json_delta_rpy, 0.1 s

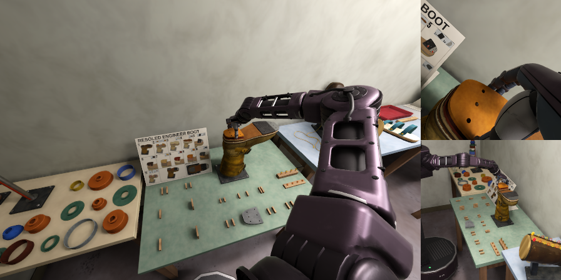R 545 -417 330, -2 -2 -100, 96 -27 -1, 67, tips 12 1 105, 20 79 106, 6 81 106, -8 36 47, -18 35 43. Base. Camera 125 -46 752, 66 -38 -65, -50 -87 0

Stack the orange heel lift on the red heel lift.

{"arm": {"position": {"x": -0.2, "y": -0.1, "z": -0.6}, "grip": 0.64}}
